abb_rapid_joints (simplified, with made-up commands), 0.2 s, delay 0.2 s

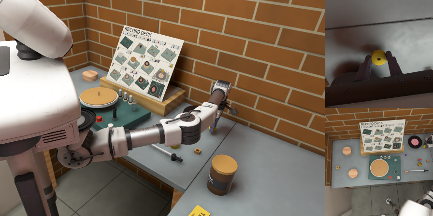R joints 20 96 -92 57 -83 92 91, 898 96 38, 0 0 -100, -81 -58 0, 35. Torso joints 621. Base. Camera 180 -601 719, 43 73 -52, 88 -47 8
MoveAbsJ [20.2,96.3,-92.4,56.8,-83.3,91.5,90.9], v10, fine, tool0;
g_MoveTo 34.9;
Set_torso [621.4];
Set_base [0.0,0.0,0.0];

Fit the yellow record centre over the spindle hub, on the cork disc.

MoveAbsJ [22.1,100.8,-89.0,68.5,-80.3,94.7,98.6], v300, fine, tool0;
g_MoveTo 0.0;
Set_base [-0.3,0.2,0.0];
